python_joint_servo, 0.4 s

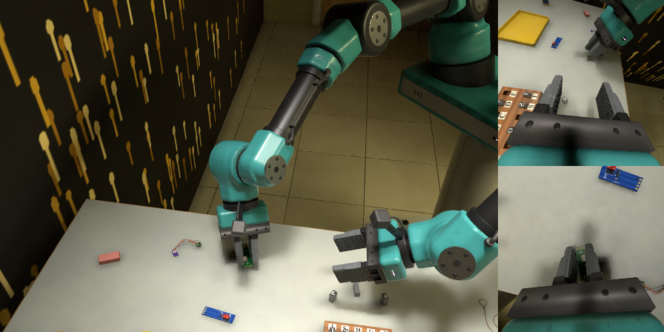R joints -14 80 41 5 47 -58, 852 36 26, 19 44 -88, 92 -38 1, 17. L joints 12 52 89 98 35 32, 742 184 95, 68 -61 -41, -67 -74 0, 58. Camera 1161 559 793, -39 -64 -66, -84 55 -3
right.servo_j([-0.250, 1.399, 0.709, 0.081, 0.825, -1.010])
right.gripper.move(0.017)
left.servo_j([0.205, 0.909, 1.552, 1.708, 0.605, 0.557])
left.gripper.move(0.058)

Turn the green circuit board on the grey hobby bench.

right.servo_j([-0.283, 1.314, 0.962, -0.165, 0.535, -0.435])
right.gripper.move(0.000)
